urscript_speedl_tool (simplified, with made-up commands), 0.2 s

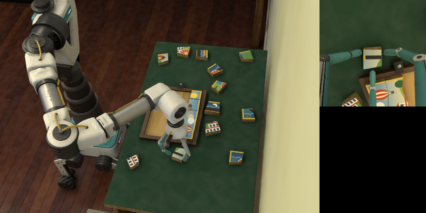R -58 1326 810, 0 100 0, -52 0 85, 61, tips 0 -37 200, 32 19 199, -32 18 199. Base. Camera 1354, -8 78 62, 99 10 0

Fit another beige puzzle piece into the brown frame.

speedl(in_tool([0.003, -0.001, 0.006, 0.00, 0.00, 0.00]), a=5)
rq_move(185)
set_thumb([0.000, 0.010, 0.000])
set_index([-0.031, -0.021, 0.000])
set_middle([0.011, -0.006, 0.000])
set_base([0.000, 0.000, 0.00])
